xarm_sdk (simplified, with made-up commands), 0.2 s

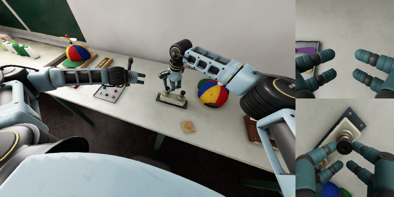R 535 12 110, 0 0 -100, 75 67 0, 21, tips 19 -19 131, 19 19 131, -19 10 128, -19 -10 128. L 540 226 126, 75 -2 -66, -2 -100 1, 26, tips 19 21 109, 19 -21 109, -19 -21 109, -19 21 109. Base. Head 17 54. Camera 123 23 542, 56 17 -81, 30 -96 0
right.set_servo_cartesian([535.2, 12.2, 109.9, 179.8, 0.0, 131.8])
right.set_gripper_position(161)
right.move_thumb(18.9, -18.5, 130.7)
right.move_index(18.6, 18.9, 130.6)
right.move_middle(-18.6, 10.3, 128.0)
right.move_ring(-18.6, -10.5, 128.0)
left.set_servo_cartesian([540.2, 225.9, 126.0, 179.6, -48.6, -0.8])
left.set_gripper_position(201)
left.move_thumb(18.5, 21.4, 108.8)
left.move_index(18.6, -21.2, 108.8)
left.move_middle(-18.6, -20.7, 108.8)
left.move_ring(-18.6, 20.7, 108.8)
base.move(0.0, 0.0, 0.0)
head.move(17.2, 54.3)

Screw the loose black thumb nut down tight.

right.set_servo_cartesian([532.3, 9.9, 110.2, 179.9, 0.0, 119.3])
right.set_gripper_position(47)
right.move_thumb(18.9, -9.8, 128.2)
right.move_index(18.6, 6.4, 127.0)
right.move_middle(-18.6, 5.7, 126.6)
right.move_ring(-18.6, -5.8, 126.5)
left.set_servo_cartesian([540.3, 226.1, 125.9, 179.6, -48.6, -0.8])
left.set_gripper_position(204)
left.move_thumb(18.5, 21.4, 108.7)
left.move_index(18.6, -21.5, 109.6)
left.move_middle(-18.6, -20.2, 109.0)
left.move_ring(-18.6, 20.2, 109.0)
base.move(0.0, 0.1, 0.0)
head.move(17.1, 54.1)
